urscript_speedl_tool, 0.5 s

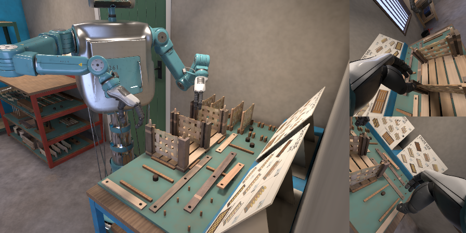R -155 376 748, 0 100 1, 92 0 -40, 50, tips 15 14 125, 21 79 126, 4 79 126. L 117 415 1006, 1 100 -5, 4 5 100, 26, tips 15 -26 124, 24 -67 126, 7 -67 125. Base. Camera 655, 1 43 91, 100 -2 0

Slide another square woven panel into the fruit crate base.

speedl(in_tool([0.000, 0.000, 0.000, 0.00, 0.00, 0.00]), a=5) # right
rq_move(123) # right
set_thumb([0.000, 0.000, 0.000]) # right
set_index([0.000, 0.000, 0.000]) # right
set_middle([0.000, 0.000, 0.000]) # right
speedl(in_tool([-0.166, 0.156, 0.000, -0.05, -0.01, -0.63]), a=5) # left
rq_move(185) # left
set_thumb([0.000, 0.000, 0.000]) # left
set_index([0.000, 0.000, 0.000]) # left
set_middle([0.000, 0.000, 0.000]) # left
set_base([0.000, 0.000, 0.000])
